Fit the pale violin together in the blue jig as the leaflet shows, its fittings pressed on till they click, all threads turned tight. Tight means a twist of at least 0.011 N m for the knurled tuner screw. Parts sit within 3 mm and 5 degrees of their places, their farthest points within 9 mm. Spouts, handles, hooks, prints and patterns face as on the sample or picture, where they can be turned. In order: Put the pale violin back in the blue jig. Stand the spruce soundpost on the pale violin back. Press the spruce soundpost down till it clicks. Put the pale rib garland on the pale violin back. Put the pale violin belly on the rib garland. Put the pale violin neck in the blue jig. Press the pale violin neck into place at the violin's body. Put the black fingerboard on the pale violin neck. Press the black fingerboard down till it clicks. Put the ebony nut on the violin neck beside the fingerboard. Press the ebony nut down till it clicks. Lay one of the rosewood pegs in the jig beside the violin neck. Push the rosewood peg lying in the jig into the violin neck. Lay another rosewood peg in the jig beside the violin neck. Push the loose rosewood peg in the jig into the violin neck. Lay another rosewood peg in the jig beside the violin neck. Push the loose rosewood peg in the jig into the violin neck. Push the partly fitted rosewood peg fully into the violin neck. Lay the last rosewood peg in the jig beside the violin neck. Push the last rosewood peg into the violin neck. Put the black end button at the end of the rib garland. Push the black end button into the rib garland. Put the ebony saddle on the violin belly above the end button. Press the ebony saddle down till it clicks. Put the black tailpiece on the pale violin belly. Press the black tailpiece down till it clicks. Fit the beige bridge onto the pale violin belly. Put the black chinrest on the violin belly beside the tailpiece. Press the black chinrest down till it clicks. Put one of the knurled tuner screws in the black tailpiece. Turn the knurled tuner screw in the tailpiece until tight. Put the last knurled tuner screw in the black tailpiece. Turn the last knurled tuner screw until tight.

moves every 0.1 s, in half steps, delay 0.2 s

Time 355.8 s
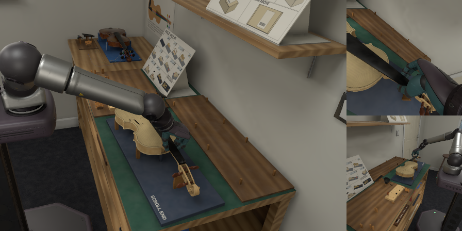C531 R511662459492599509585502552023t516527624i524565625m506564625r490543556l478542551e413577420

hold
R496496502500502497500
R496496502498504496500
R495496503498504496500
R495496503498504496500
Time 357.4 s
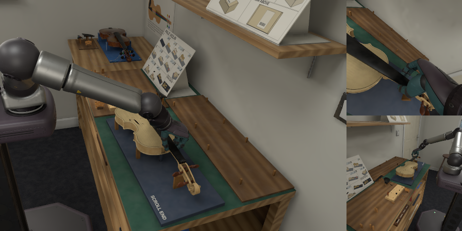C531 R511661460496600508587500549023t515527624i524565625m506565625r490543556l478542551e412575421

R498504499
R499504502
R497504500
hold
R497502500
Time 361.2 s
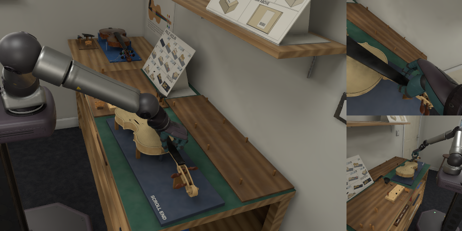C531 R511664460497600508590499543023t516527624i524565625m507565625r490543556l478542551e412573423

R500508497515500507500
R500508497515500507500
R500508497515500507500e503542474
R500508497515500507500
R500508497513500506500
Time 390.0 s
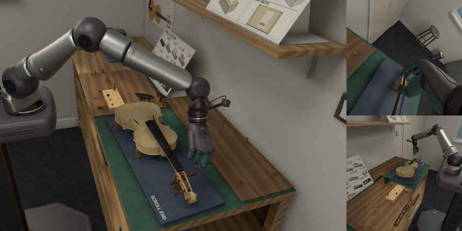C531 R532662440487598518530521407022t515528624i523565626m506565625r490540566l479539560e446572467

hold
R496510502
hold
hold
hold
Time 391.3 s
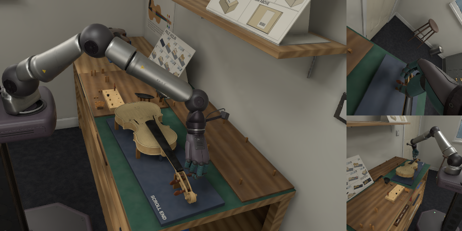C531 R531672442488598518526521406022t515528624i523565626m506565625r490540566l479539560e448576468

R495514503t501507498i500496499m500497499r500500499l500500499
Rt500499500i500501500m500501500r500500501l501500500
Rt500506498i500498499m500498499r500500499l500500499
Rt501511497i499495499m500495499r500500497l500500498
Rt499501501i500497501m500497501r500500501l500500501
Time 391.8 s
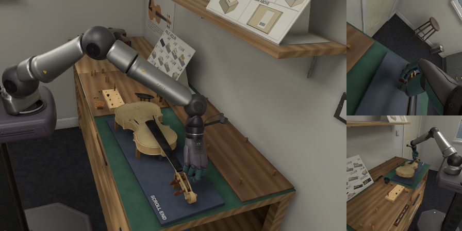C531 R530676442487597519526522406015t516533623i523563625m506564624r490540566l479539559e449577468

Rt499493502m500498501r500500501
Rt499491502i501498501m500503501
Ri500495500
Ri500494499m500502500
Ri500494500
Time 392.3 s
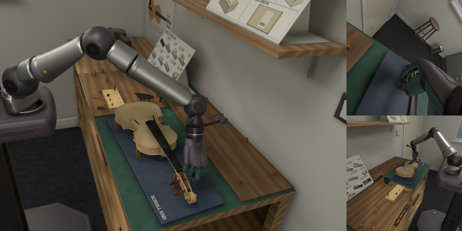C531 R530676442487597519526522406013t515532624i523559626m506561625r490540566l479539560e449577468

Rt501503500i500499500m500499500
Rt501511497i499496498m500495498r500500498l500500498
Rt502519494i498493496m500491497r500500497l501500497
Rt502518494i498492497m499491497r500500497
Rt501515495i498491496r500500497l501501497
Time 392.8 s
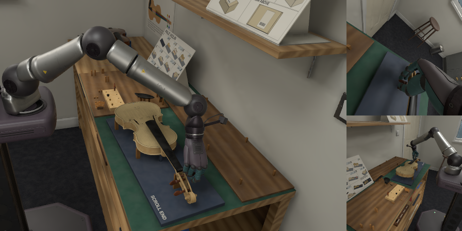C531 R530676442487597519526522406006t515536623i523553625m506560624r490540565l478539559e449577468

Ri498490496r500500497
Rt501515495i498489496m500494498r500500497l500500498
Rr500500497l500500498
Rl500500498
Rt502516494m500494497r500501497l500501498
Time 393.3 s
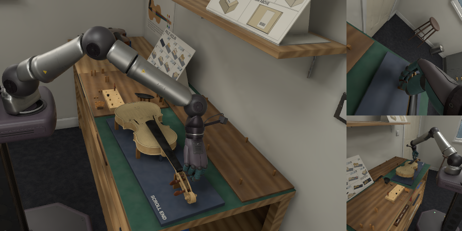C531 R530676443487597519526522406002t515538623i524552625m506557624r490540560l479540555e449577468

hold
hold
R499498502495498496500r500501499l500501499
R497496503492496494500
R496496505489494491500
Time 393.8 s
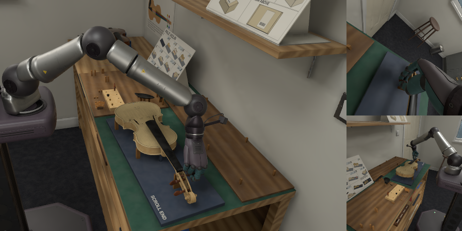C531 R530676443487597519526522406002t515537623i524552625m506557624r490541557l478541552e449577468

R495496506488494490500r499501499
R495496506485494490500
R495496506485494490500
R495496506484492487500
R493496505484492487500e493484525
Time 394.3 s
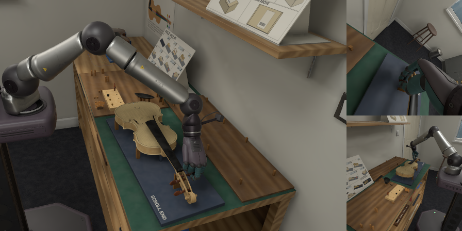C531 R530675443492599510530512405002t515537623i524552625m506557624r490542556l478542551e448573473

R495496506484492487500
R496496505485494490500
R496498505485494490500
R496498505486492489500
R495498506484492487500
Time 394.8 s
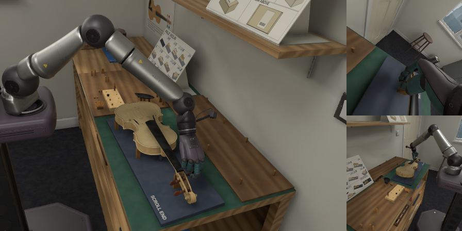C531 R530675444500600500535500406002t515537623i524552625m506557624r490542556l478542551e447570478

R495496503486492489500
R495496503489494491500
R494496501492496494500
R494498501
R496498499
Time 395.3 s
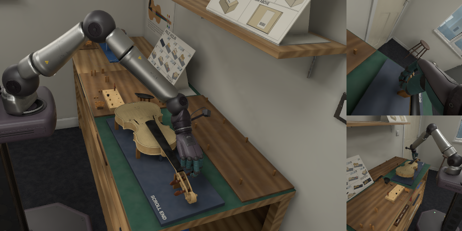C531 R530675444507599491539489409002t515537623i524552625m506557624r490542556l478542551e446569485

R494498498
hold
R494500498
hold
hold
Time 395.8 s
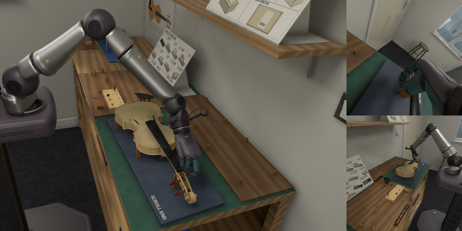C531 R529674444508599489540487409002t515537623i524552625m506557624r490542556l478542551e446568486

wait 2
R494498498
hold
R493498497
Ri497489495r500501500l500500499
R493500497
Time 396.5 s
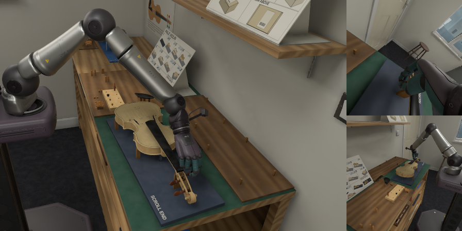C531 R529674444508599489540487409002t516537623i524552625m506557624r490542556l478542551e446568486

R491500495
hold
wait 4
R494500495505506504500
R495500493509510508500
R498500493512512514500
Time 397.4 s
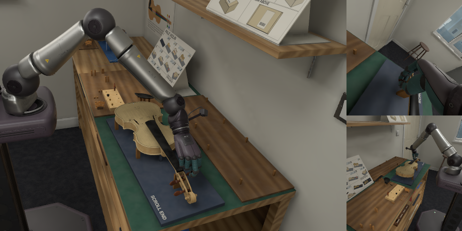C531 R529674444508599489540487409002t517538623i524552625m506557624r490543556l478542551e446568486

R501502496512508517500
R498502499502500514500
R496502502493490505500
R493500505483486492500
R491498505481486479500
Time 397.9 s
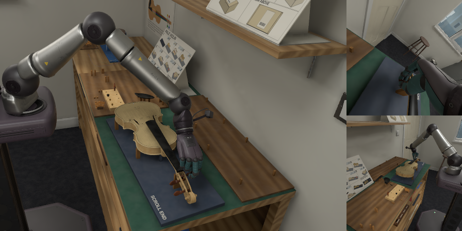C531 R529675443500600494537495407002t516537623i524552625m506557624r490543556l478542551e447570481

R489496507481494472500
R490494502487502472500
R493494499497512482500
R497496495507518495500
R502500491515518510500
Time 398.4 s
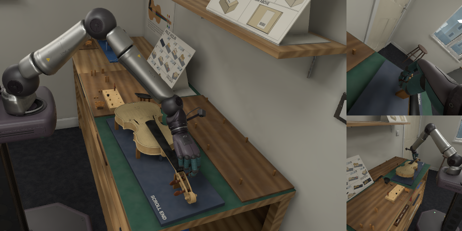C531 R528674444514598483539479410002t516538623i524552625m506557624r490543556l478542551e446569493

R503502490521516522500
R503502493520506526500
R501502496517498527500
R497500500506490515500
R495500503499486502500
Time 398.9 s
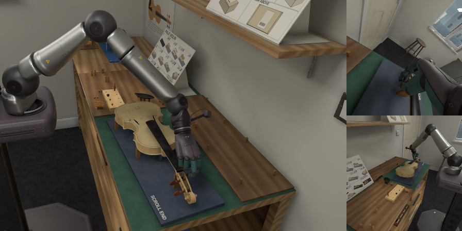C531 R529675443504600492532491406002t516537623i524552625m506557624r490543556l478542551e447570483

R493498505492490491500e495490519
R493498502488496486500e496492527
Rt501515495
R494498501
hold
